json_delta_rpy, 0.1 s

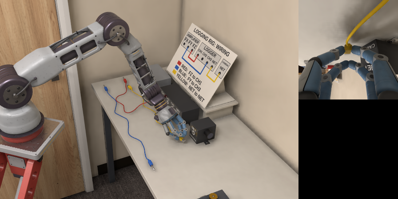R 534 -559 49, -26 -67 -70, 93 -37 1, 10, tips 18 -13 146, 18 13 145, -18 5 145, -18 -5 146. Base. Camera -672 -779 1098, 78 24 -57, 30 -96 0

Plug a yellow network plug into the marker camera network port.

{"arm": {"position": {"x": -18.4, "y": -8.5, "z": 6.5}, "grip": 0.00}}
